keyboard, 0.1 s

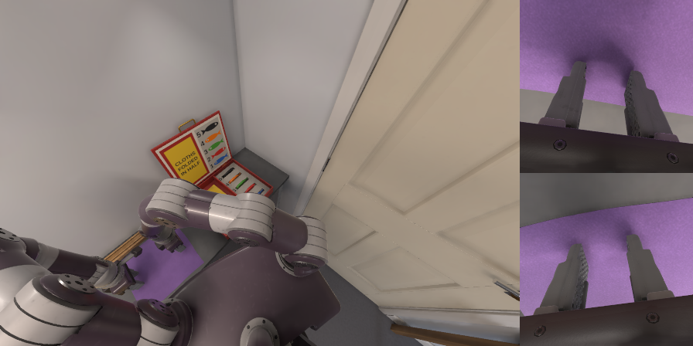R -342 773 196, 0 100 0, 72 0 -70, 39. L -469 775 67, 1 100 -1, 73 -1 -69, 39. Base. Camera 796, 0 80 60, 100 0 0

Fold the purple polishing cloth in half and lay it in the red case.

R> f2 L> f3
